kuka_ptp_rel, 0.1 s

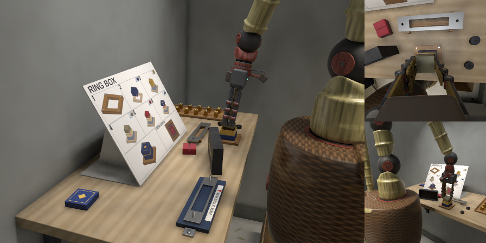R joints 37 -5 43 116 26 28 -62, 366 -178 83, 13 16 -98, 6 -99 -15, 44. Torso joints 265. Camera 170 827 444, 33 -88 -35, -93 -36 1

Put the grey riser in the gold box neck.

PTP_REL {A1 0.13, A2 0.11, A3 0.12, A4 -0.11, A5 0.10, A6 -0.09, A7 -0.24}
GRIP(40.4)
